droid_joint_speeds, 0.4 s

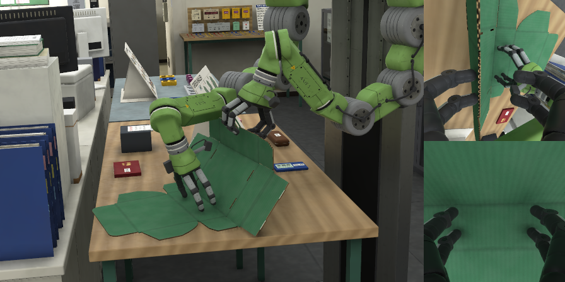R joints 2 25 46 21 134 140 62, 555 -180 23, -29 15 -95, 45 89 0, 100, tips 18 -58 147, 18 58 147, -18 58 147, -18 -60 146. L joints -30 6 48 85 117 161 -61, 491 -73 197, 26 -29 -92, 86 -37 36, 45, tips 18 31 130, 18 -30 130, -18 -30 130, -18 31 131. Torso joints 670. Base. Camera 1746 871 605, -74 -62 -26, -63 77 -4

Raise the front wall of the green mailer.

[0.00, 0.00, -0.01, 0.00, 0.00, 0.00, 0.00, 0.21, 0.000, 0.000, 0.000, 0.000, 0.000, 0.000, 0.000, 0.000, 0.000, 0.000, 0.006, 0.002, -0.21, -0.75, 0.45, -0.02, -0.42, 0.15, -0.16, 0.65, 0.000, 0.000, 0.000, 0.000, -0.003, 0.003, 0.000, -0.003, 0.003, 0.000, 0.000, 0.000, 0.000, 0.000, 0.000, 0.000]
